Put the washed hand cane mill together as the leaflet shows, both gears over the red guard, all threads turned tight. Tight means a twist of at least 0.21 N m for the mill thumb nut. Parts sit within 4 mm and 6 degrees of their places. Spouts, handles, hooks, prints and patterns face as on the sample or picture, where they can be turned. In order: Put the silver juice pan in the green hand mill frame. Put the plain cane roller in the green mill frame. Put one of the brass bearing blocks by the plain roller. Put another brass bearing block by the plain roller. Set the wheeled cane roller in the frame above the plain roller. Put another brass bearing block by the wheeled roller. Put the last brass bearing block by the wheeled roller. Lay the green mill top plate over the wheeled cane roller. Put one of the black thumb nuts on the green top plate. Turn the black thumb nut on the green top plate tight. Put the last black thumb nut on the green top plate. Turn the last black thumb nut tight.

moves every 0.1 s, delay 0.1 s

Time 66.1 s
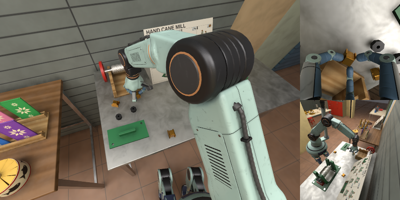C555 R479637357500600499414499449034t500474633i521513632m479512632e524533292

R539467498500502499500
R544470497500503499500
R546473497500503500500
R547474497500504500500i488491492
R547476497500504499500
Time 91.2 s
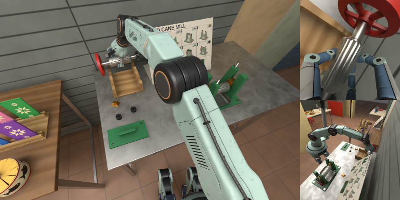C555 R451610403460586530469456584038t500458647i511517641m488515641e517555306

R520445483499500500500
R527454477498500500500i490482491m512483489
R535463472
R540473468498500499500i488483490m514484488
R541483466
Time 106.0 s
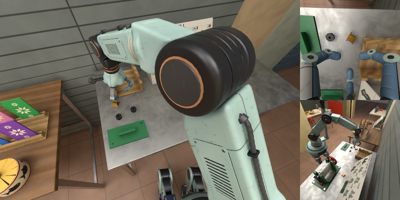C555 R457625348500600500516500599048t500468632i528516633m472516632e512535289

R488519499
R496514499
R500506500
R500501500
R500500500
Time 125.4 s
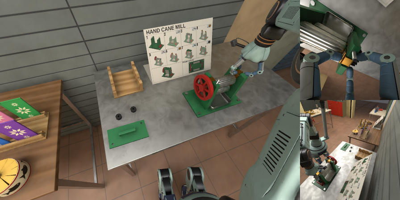C555 R604607367499600500594501533042t500469632i524514633m475514632e569527289

hold
hold
Rt500501500
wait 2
R499488499t500504500i496497500m504498500
R498474499
R491464495t500504500m504498500
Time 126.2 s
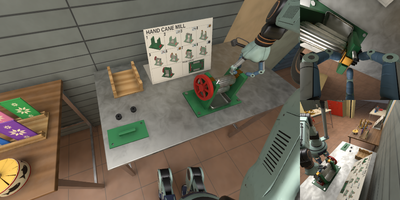C555 R604603367499600500594501533042t500471632i525514633m475514632e569526288

R481461491t500503500i497499499m502499499
R468468486t500506498i493496496m507496497
R459482482t500501499i497498498m502499499
R454495480t500498501i502501501m499501501
R452503479
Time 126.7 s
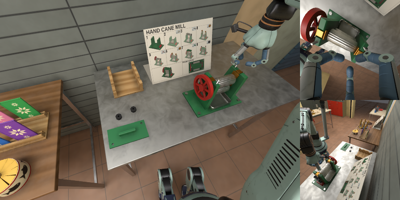C555 R589588360499600500594500533030t500476631i519511630m480511631e559516276

R451508479500499501500
R453511479500497501500
R454512479500492502500
R454511480499487503500
R456511481499484503500
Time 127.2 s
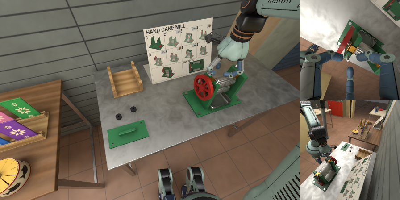C555 R563593348498600500591502541036t500474633i522513632m478513632e552510263

R460511482499482503500
R462510483500482504500
R461509483500482504500
R462509484500482504500
R461510483500481504500
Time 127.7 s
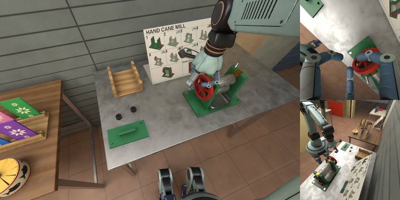C555 R540599338493600498572506569036t500474633i522513632m478513632e550508256

R461510483500481504500
R462510483500482504500
R462510484501482504500
R461510483501482504500
R461510483501482505500
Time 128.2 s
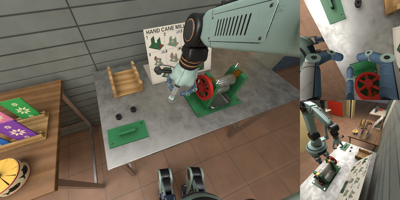C555 R519604329488599496543509590036t500474633i522513632m478513632e549507254

R461510483502482505500
R462510483502482504500
R461510483502481504500
R462511484502482505500
R462512483502482505500
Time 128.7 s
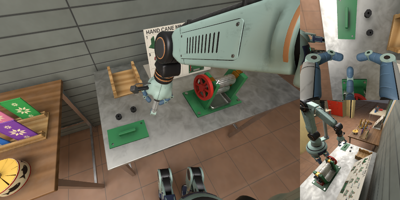C555 R497610319482598494509507599036t500474633i522513632m478513632e547508256

R463513484502482505500
R463516484503482505500
R464523485503483504500
R465528485503485504500
R474531490502490503500
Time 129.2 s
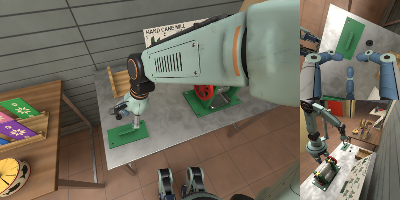C555 R477620310477597492476502597036t500474633i522513632m478513632e540510263

R485531494501494502500
R493526497
R498517499
R500510500
R500504500
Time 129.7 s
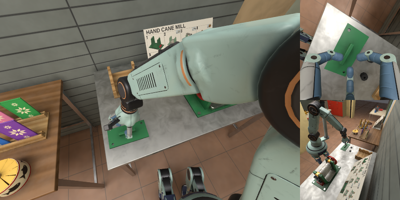C555 R471633307476597492468500595036t500474633i522513632m478513632e534514268

hold
hold
hold
R500509500
R500518501
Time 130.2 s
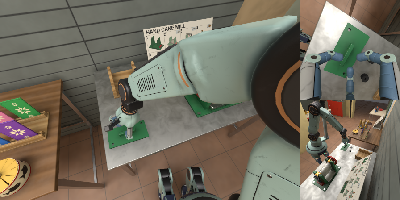C555 R471635307476597492468500595036t500474633i522513632m478513632e533514269

R500523501
R500522500
R500518500
R500514500
R500508500
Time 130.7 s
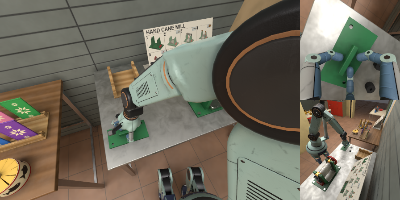C555 R471645307476597492468500595036t500474633i522513632m478513632e529518275

hold
Rm499500501
Rt500506500i496498500m503498501
hold
Ri496498500m503498501
Rt500503500i496498500m504498500
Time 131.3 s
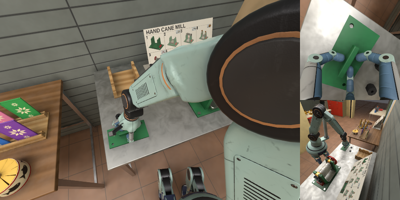C555 R471646307476597492468500595028t500479633i519511632m481511632e528518275

Rt500503500i496498500m504498500
Rt500503500i496498500m504497500
Rt500498499i496497500m504497500
Ri496497500m504497500
Rt500498500i496497500m499500500
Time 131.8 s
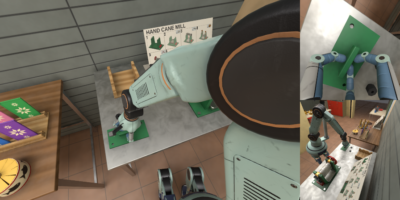C555 R471646307476597492468500595019t500480633i514509633m486508633e528518275

Ri496497500
Ri495497500
Ri495497499
Ri495496499
Ri495496499
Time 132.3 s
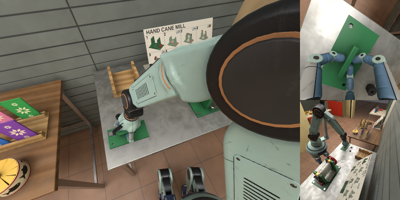C555 R471646307476597492468500595017t500479633i509506634m485509633e528518275

Rt500505498i496496496m504498497
Rt500512494i488492488m513492491
Rt500518488i481488479m520489483
Rt500519487i482486479m518489485
Rt500520487i483485481m518489485
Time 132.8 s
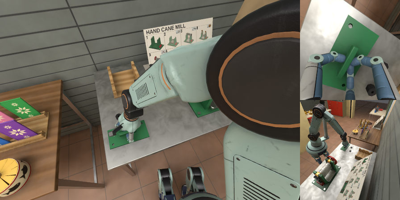C555 R471646307476597492468500595009t500481632i504506631m491507629e528518275

Ri482485480
Rt500519487m517488483
hold
hold
R500487500i482485479
R501473500500501500500
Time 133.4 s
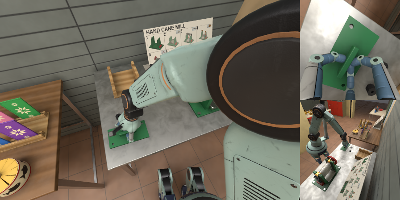C555 R471645307476597492468500595008t500481633i503507631m492507630e529518274

R504460501500504501500
R507452503499508500500
R512453505500513500500
R515461506500517500500
R517469507500519500500
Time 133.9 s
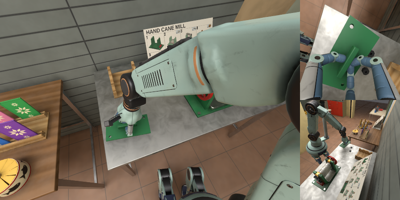C555 R475624309474597496483500599008t500481633i503507631m491507631e541510261

R517475507500519500500
R518480507500518500500
R519482508499519500500
R521484508499519500500
R521485508500518499500
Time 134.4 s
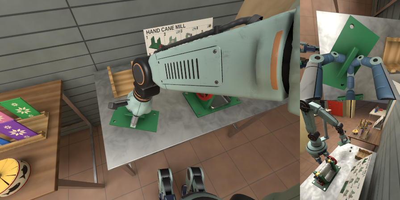C555 R485612313474596505519500598008t500481633i503507631m491507631e549507252

R522487509500518499500
R523488509500519500500
R523489510500519500500
R523490510500519500500
R524490510500519500500
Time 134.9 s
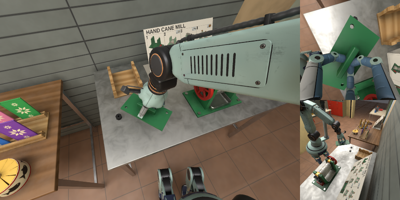C555 R497606319477596513552500585008t500481633i503507631m491507631e554505245

R523491509500518499500
R524491509500519499500i482484478
R523491510500519500500
R524491510500519500500
R524491510500518500500
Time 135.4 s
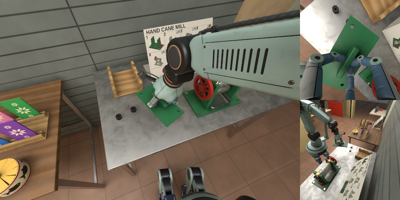C555 R510602325484597520579501562008t500481633i503507631m491507631e555505240

R523490509500518500500
R523490510500519499500
R523491510500519499500
R523491510500519500500
R523491510500519500500
